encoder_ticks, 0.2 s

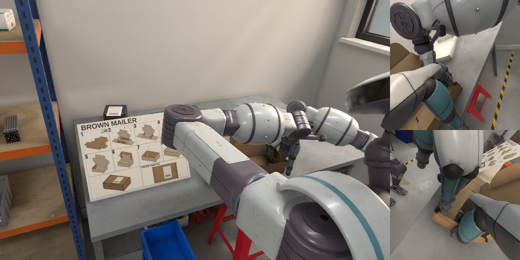R joints 80 50 -50 96 86 -85 -50, 706 -266 40, -1 -21 -98, 5 98 -21, 0, tips 23 47 153, 26 71 153, 8 59 83. L joints 118 13 -97 110 57 -72 71, 593 -222 100, -9 6 -99, -83 54 11, 84, tips 21 14 152, 22 -128 153, 8 -54 93. Torso joints 419. Base. Camera -126 542 800, 79 -35 -51, -38 -92 6
2961,2613,1483,3139,3029,1079,1474,0,23,47,153,26,71,153,8,59,83,3386,2196,942,3302,2700,1234,2856,84,21,14,152,22,-128,153,8,-54,93,419,0,0,2048

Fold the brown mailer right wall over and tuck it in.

2960,2613,1484,3137,3031,1080,1472,0,25,76,140,29,49,144,8,58,82,3390,2205,934,3299,2710,1266,2811,84,21,14,152,22,-130,153,8,-54,93,419,0,0,2048
